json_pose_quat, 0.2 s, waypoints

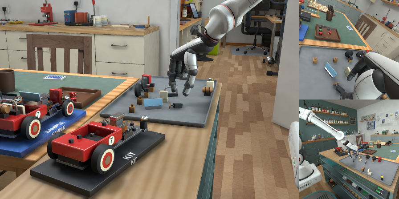R 553 -158 825, 8 14 -99, 82 -57 -2, 22, tips 21 36 177, 21 96 178, 9 62 106, -14 57 93, -30 56 85. Base. Camera 304 948 1137, 30 -91 -30, -95 -31 1
{"arm": {"position": [0.553, -0.158, 0.825], "rotation": [0.046, -0.883, -0.462, -0.068], "gripper": 0.022, "thumb": [0.021, 0.036, 0.177], "index": [0.021, 0.096, 0.178], "middle": [0.009, 0.062, 0.106], "ring": [-0.014, 0.057, 0.093], "little": [-0.030, 0.056, 0.085]}, "base": [0.000, 0.000, 0.000]}

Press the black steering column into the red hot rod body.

{"arm": {"position": [0.554, -0.157, 0.824], "rotation": [0.030, -0.887, -0.459, -0.036], "thumb": [0.022, 0.036, 0.177], "middle": [0.009, 0.062, 0.105], "ring": [-0.015, 0.057, 0.094]}}
